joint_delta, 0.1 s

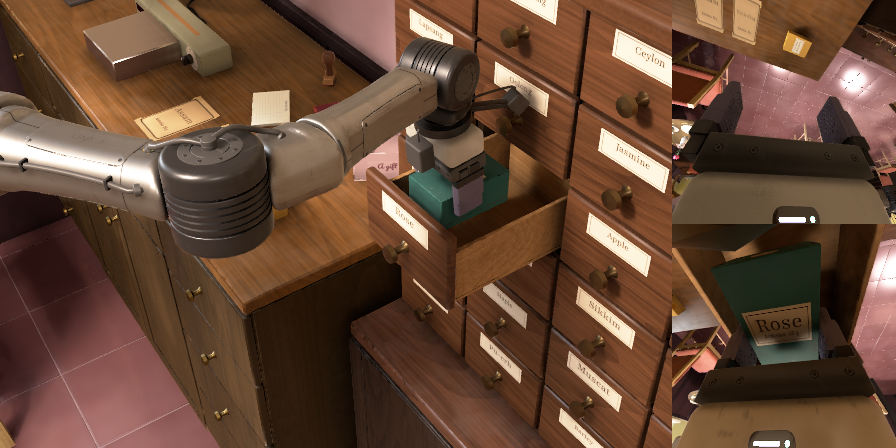R joints 105 74 -109 84 -87 80 -161, 512 -571 353, 10 -2 -99, -17 -99 0, 69. L joints 109 8 -96 59 108 -97 51, 621 24 517, 0 0 -100, 0 -100 0, 94. Torso joints 525. Base. Camera -182 -1203 1079, 48 60 -64, 75 -66 -6

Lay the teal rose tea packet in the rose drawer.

R464496485494496449500498 L499500500501500501500500 B500500500
